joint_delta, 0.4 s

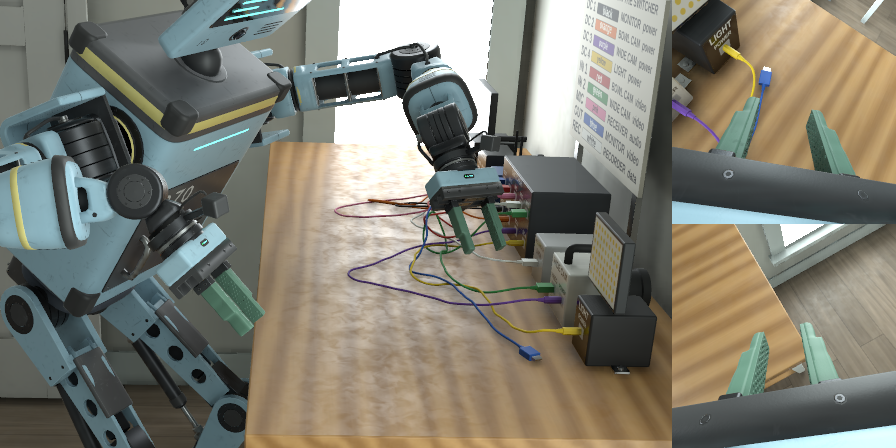R joints 145 97 -105 129 -105 58 27, 482 -418 153, 69 13 -71, 18 -98 0, 32. L joints 136 26 -105 94 -104 43 40, 646 14 150, 55 -45 -71, -62 -78 1, 47. Torso joints 351. Base. Camera 1077 -1401 679, -41 85 -33, 89 45 4

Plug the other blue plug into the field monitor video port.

R500499501502498502503500 L500502500503498499501500 B503485448
